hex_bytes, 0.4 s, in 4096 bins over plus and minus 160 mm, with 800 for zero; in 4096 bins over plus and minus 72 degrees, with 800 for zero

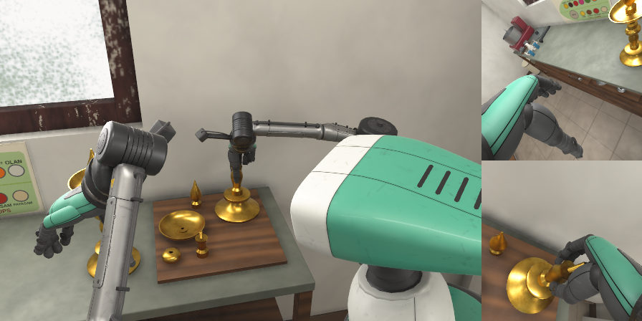R -17 650 1051, 0 100 0, -3 0 100, 29, tips 15 24 124, 24 68 125, 6 69 125, -9 40 59, -21 40 53. L -220 431 488, 0 100 0, 94 0 -35, 96, tips 15 12 123, 21 -106 124, 4 -106 125, -13 -107 122, -28 -104 102. Base. Camera 1568, 0 50 87, 100 1 0

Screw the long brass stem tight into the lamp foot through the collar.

7F77F880B8087FF587A147F179A80F80385180E7FC8488108008008007FB80080F800800800800800800000800800800800800800800800800800800800800800800800800800
